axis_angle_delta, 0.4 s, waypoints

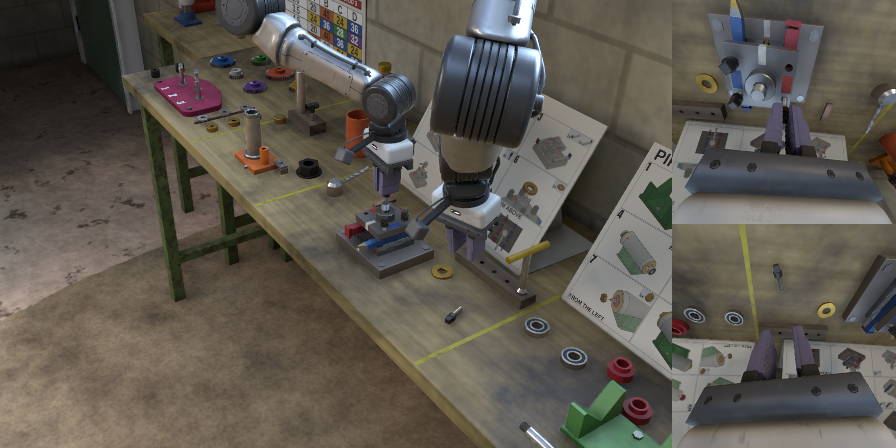R 2 -219 139, 16 3 -99, -22 98 -1, 24. L 35 30 120, 1 0 -100, 14 99 0, 9. Base. Camera -717 -904 818, 47 69 -55, 82 -57 -1

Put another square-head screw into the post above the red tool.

right position: 0.0 0.0 0.0
left position: 0.0 0.1 -0.2; rotation: 0.00 0.00 1.00 39.7; gripper: 0.0
base: 0.0 0.0 0.0
